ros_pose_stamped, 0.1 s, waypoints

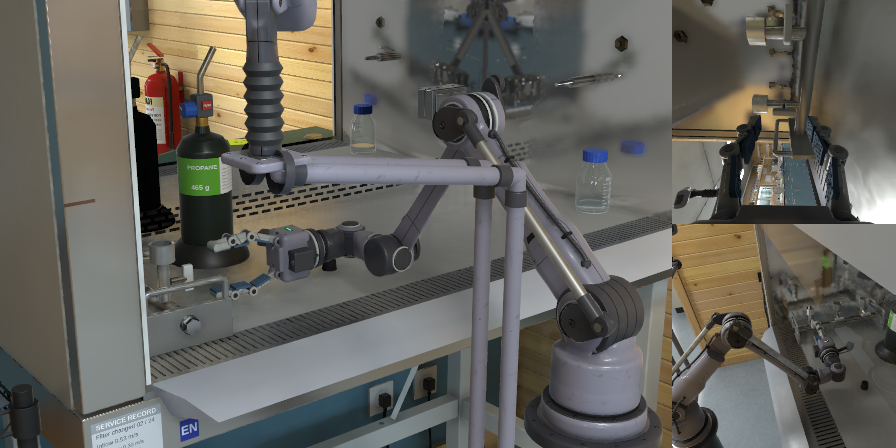R 517 229 76, 5 100 -1, 2 -1 -100, 61. Camera -701 937 548, 76 -58 -28, -61 -79 -1
pose: {position: {x: 0.5165, y: 0.2289, z: 0.0763}, orientation: {x: -0.712, y: 0.013, z: -0.025, w: 0.702}}
gripper: {position: 0.0607}

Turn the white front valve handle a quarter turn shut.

pose: {position: {x: 0.5174, y: 0.2314, z: 0.0747}, orientation: {x: -0.711, y: 0.014, z: -0.022, w: 0.703}}
